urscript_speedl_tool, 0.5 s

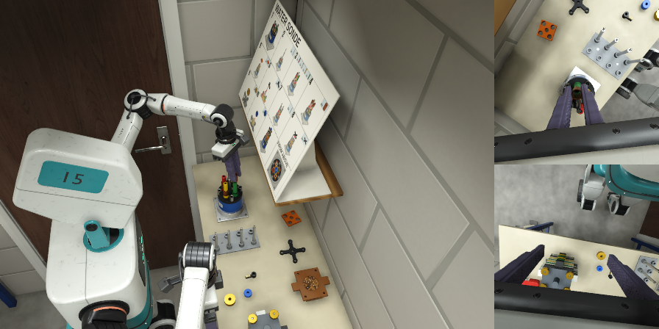R -98 992 436, 0 100 0, -25 0 97, 128. L -36 1043 954, 15 98 -10, -54 0 -84, 20. Base. Camera 1254, 0 72 70, 100 -1 0

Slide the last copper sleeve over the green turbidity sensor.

speedl(in_tool([0.000, 0.000, 0.000, 0.00, 0.00, 0.00]), a=5) # right
rq_move(0) # right
speedl(in_tool([-0.002, 0.000, 0.015, 0.00, 0.00, 0.00]), a=5) # left
rq_move(254) # left
set_base([0.000, 0.000, 0.000])
